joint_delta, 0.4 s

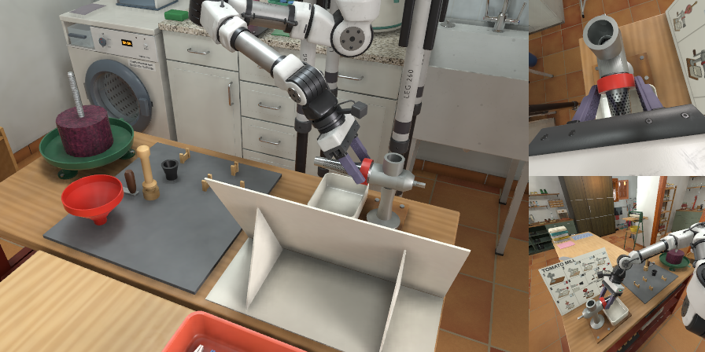R joints 68 102 -98 139 -66 42 -32, 554 137 979, -3 62 -79, 100 0 -3, 57. Torso joints 690. Base. Camera 1400 291 1558, -74 -34 -58, -41 91 -1

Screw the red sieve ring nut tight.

R409413475310759733481490 B500500500
